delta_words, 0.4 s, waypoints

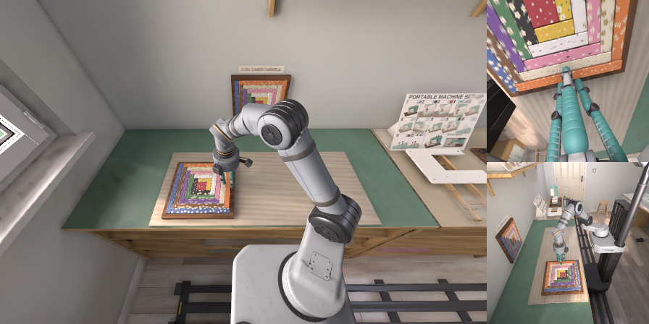R -64 669 434, 0 100 0, -50 0 86, 32. Base. Head 0 50. Camera 1519, 0 77 64, 100 0 0

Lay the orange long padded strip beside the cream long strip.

R right 0 tipaway 0 open 13 B500500500
